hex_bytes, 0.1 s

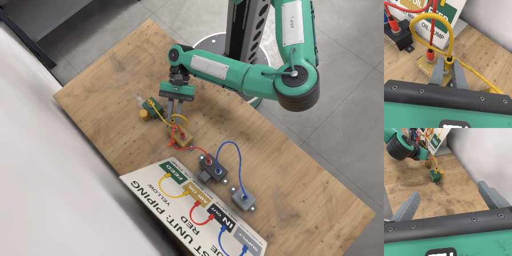R -289 616 673, 10 48 -87, -87 -39 -31, 110. L -120 833 316, -19 54 -82, -98 -1 22, 15. Base. Camera 1797, -6 94 32, 100 7 0

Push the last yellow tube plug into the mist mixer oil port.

8008008008008008000007E37F482E800800800FFF800800800
